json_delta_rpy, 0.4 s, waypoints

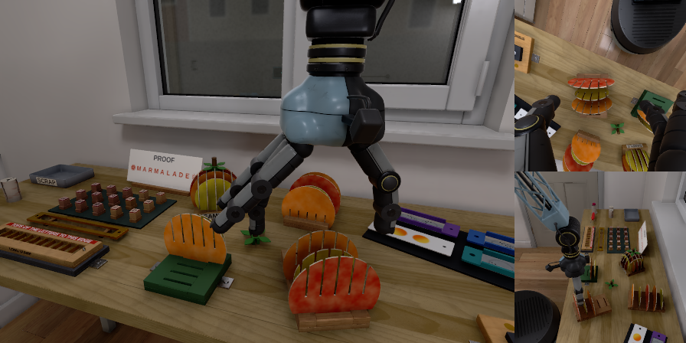R 401 -413 161, 0 1 -100, 8 100 1, 142, tips 0 -84 176, 30 125 157, 0 82 179, -30 124 158. Camera 87 -297 344, 93 -10 -34, -11 -99 0

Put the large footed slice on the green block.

{"arm": {"position": {"x": -15.4, "y": -21.3, "z": -15.5}, "rotation": {"roll": -0.3, "pitch": -0.1, "yaw": 2.4}, "thumb": {"thumb_x": 0.0, "thumb_y": -0.9, "thumb_z": -0.6}, "index": {"index_x": 0.0, "index_y": -0.9, "index_z": 0.0}, "middle": {"middle_x": 0.0, "middle_y": 0.2, "middle_z": 0.1}, "ring": {"ring_x": 0.0, "ring_y": 0.7, "ring_z": -0.3}}}
